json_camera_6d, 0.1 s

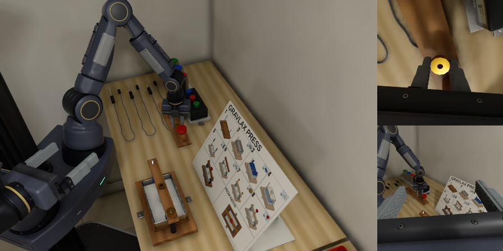R -240 59 695, 49 -55 68, 85 14 -50, 110. L -46 -3 1430, 4 74 67, 99 4 -9, 28. Base. Camera 993, -5 -74 -67
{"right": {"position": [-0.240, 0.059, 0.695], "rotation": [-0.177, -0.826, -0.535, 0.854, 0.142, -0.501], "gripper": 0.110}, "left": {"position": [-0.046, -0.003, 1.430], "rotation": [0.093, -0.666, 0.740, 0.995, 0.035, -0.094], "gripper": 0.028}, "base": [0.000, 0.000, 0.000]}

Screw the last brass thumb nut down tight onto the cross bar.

{"right": {"position": [-0.240, 0.059, 0.695], "rotation": [-0.178, -0.826, -0.535, 0.854, 0.141, -0.501], "gripper": 0.110}, "left": {"position": [-0.047, -0.013, 1.421], "rotation": [0.094, -0.666, 0.740, 0.995, 0.036, -0.094], "gripper": 0.001}, "base": [0.000, 0.000, 0.000]}
